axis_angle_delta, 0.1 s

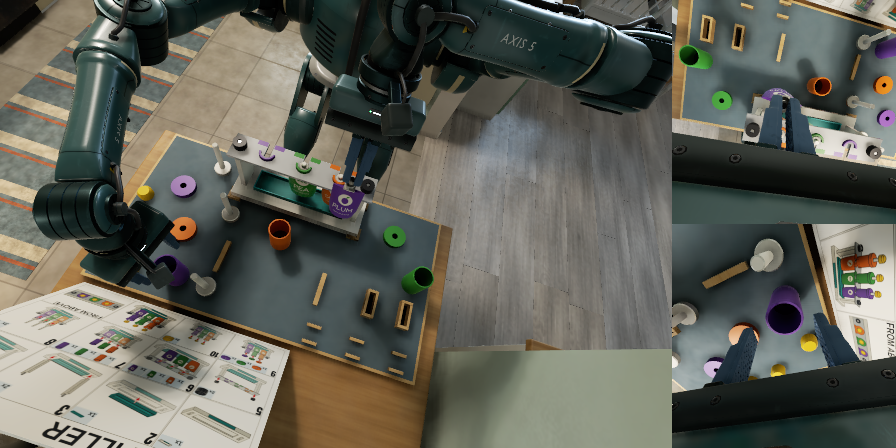R 626 -200 871, -2 0 -100, 98 -18 -2, 62. L 451 73 1047, 35 0 -94, 0 -100 0, 6. Base. Camera 702 63 1416, -41 2 -91, -28 95 14

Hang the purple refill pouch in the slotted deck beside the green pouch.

right position: 0.0 0.0 0.0
left position: -4.8 -3.8 1.9; rotation: -0.71 0.71 -0.06 0.4; gripper: 0.0
